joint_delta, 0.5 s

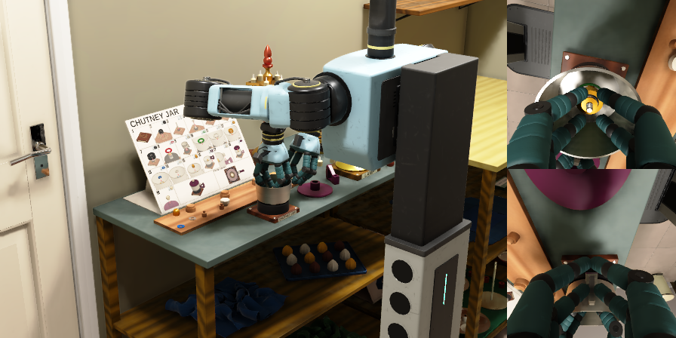R joints 43 53 -66 119 -108 66 58, 377 -88 75, 0 44 -90, -100 1 0, 0, tips 18 -7 131, 19 6 130, -19 10 131, -19 -10 131. L joints 86 17 -108 102 -98 72 98, 383 2 77, 0 0 -100, 98 19 0, 9, tips 18 14 130, 19 -12 132, -19 -14 131, -19 13 131. Torso joints 734. Base. Camera -919 1446 887, 64 -67 -36, -73 -69 -1

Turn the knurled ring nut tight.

R500500500501499500501501t500502499i500497499m500495498r500504498 L497503497503494495502506t500502501i500496499m500499500r500501500 B500500500
